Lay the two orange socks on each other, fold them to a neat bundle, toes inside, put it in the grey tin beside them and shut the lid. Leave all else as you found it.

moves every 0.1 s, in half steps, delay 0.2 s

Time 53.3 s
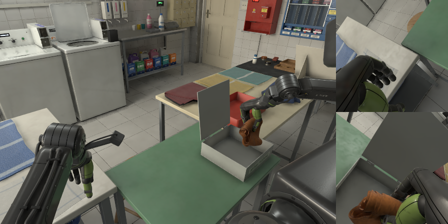C529 R577621434500600500437500578011t513519624i518545624m504546624r487547622l472578609e669581411 L444620357504599487534486407044t515483625i521424626m504424625r487423622l472422609e453584266

Rl500499500
hold
Rl500499500
Rl500499500
hold
Rl500499500
Rl500499500
hold
Rl500499500
Rl500499500
R501514498t503523495
R501536498l500499500
R501552498
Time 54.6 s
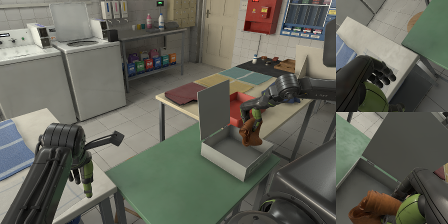C529 R576621434500600500437500578011t513519624i518545624m504546625r487547622l472575609e669581411 L444620357504599487534486407044t515483625i521424626m504424625r487423622l472422609e453584266

R501560498501502502500l500499500
R503562495l501499500
R503562495
R499554502l500499500
R492542510
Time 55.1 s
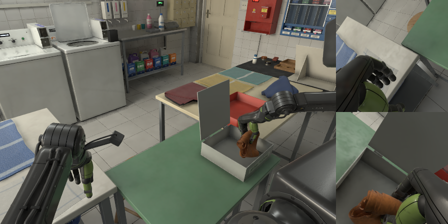C529 R576639434500600500438500578011t513520624i518545624m504546625r487547622l473573609e669587411 L444620357504599487534486407044t515483625i521424626m504424625r487423622l472422609e453584266

R485534514
R482530519l500499500
R483524521
R484522519e478504512
R484518517l500499500
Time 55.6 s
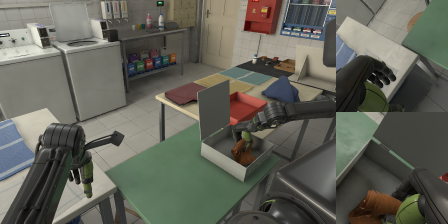C529 R572649439500600500438500578011t513520624i518545624m504546625r487547622l472572609e664591414 L444620357504599487534486407044t515483625i521424626m504424625r487423622l472422609e453584266

R484514519
R491510513t503523495
Rl500499500
hold
hold
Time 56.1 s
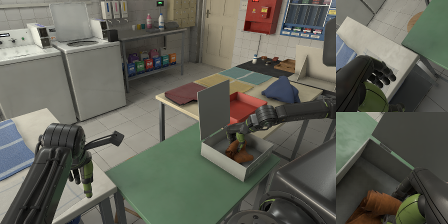C529 R569653443500600500438500578011t513520624i518546624m504546625r487547622l472571609e660592416 L444620357504599487534486407044t515483625i521424626m504424625r487423622l472422609e453584266

R500498500t503522495i502491496m500496498r500501500
R499498502t503514498i502501500m500507501r499509501l500503500
R497498505t502502499i502520502m500523501r499519501l500507500
R497496505500498500500t501494500i501531502m500529500r500525500l501509500
R499496502t501491500i501524500m500524499r500522500l500505500
